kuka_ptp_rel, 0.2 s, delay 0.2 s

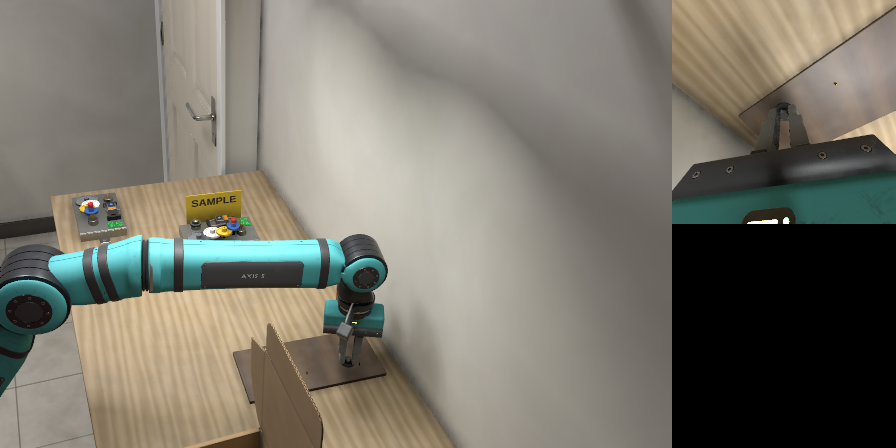R joints 30 26 66 0 88 -78, 803 -428 47, 0 0 -100, -74 67 0, 14. Base. Camera 54 -1130 988, 59 61 -53, 75 -65 8

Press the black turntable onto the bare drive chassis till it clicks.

PTP_REL {A1 -2.77, A2 -2.79, A3 3.04, A4 0.00, A5 -0.23, A6 2.78}
GRIP(0.0)
